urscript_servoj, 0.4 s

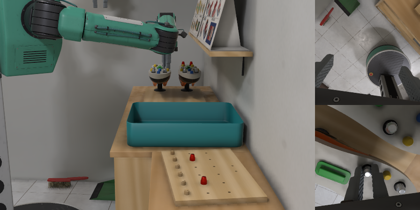R joints 79 18 -75 78 -103 98 55, 673 -62 162, 1 0 -100, 3 -100 0, 14. L joints 143 53 -125 94 120 -98 34, 551 373 437, 0 0 -100, 0 -100 0, 110. Torso joints 609. Base. Camera -348 -1546 431, 53 81 -24, 84 -55 0
servoj([1.3755, 0.3228, -1.3037, 1.3538, -1.8056, 1.7168, 0.9608]) # right
rq_move(222) # right
servoj([2.4940, 0.9239, -2.1808, 1.6397, 2.0896, -1.7115, 0.5863]) # left
rq_move(0) # left
set_torso([0.609])
set_base([0.000, 0.000, 0.0000])

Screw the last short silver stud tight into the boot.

servoj([1.3755, 0.3232, -1.3040, 1.3557, -1.8049, 1.7189, 0.9621]) # right
rq_move(187) # right
servoj([2.4931, 0.9234, -2.1809, 1.6386, 2.0896, -1.7113, 0.5856]) # left
set_base([0.000, 0.000, 0.0001])
